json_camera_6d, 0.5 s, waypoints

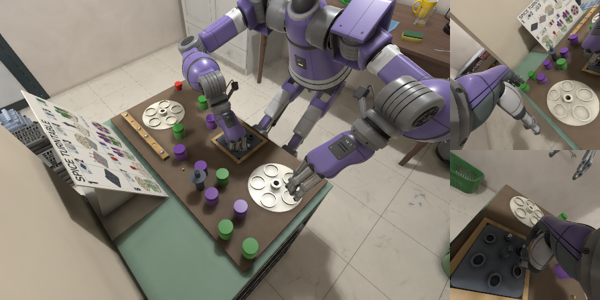R 36 -12 781, 2 62 79, 54 66 -53, 2, tips 18 34 106, 19 57 108, 7 45 65, -10 42 57. L 200 64 515, 2 62 79, 93 -29 20, 96, tips 15 12 123, 21 -106 124, 4 -106 125, -13 -107 122. Base. Camera 652, -3 -62 -79
{"right": {"position": [0.036, -0.012, 0.781], "rotation": [0.841, -0.438, 0.318, 0.540, 0.655, -0.528], "gripper": 0.002, "thumb": [0.018, 0.034, 0.106], "index": [0.019, 0.057, 0.108], "middle": [0.007, 0.045, 0.065], "ring": [-0.010, 0.042, 0.057]}, "left": {"position": [0.200, 0.064, 0.515], "rotation": [-0.357, -0.729, 0.584, 0.934, -0.293, 0.204], "gripper": 0.096, "thumb": [0.015, 0.012, 0.123], "index": [0.021, -0.106, 0.124], "middle": [0.004, -0.106, 0.125], "ring": [-0.013, -0.107, 0.122]}, "base": [0.000, 0.000, 0.000]}

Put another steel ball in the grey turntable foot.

{"right": {"position": [0.036, -0.004, 0.792], "rotation": [0.841, -0.438, 0.316, 0.540, 0.650, -0.535], "gripper": 0.000, "thumb": [0.018, 0.036, 0.105], "index": [0.019, 0.053, 0.105], "middle": [0.007, 0.045, 0.065], "ring": [-0.010, 0.042, 0.057]}, "left": {"position": [0.200, 0.064, 0.515], "rotation": [-0.357, -0.729, 0.584, 0.934, -0.294, 0.204], "gripper": 0.096, "thumb": [0.015, 0.012, 0.123], "index": [0.021, -0.106, 0.124], "middle": [0.004, -0.106, 0.125], "ring": [-0.013, -0.107, 0.122]}, "base": [0.000, 0.000, 0.000]}
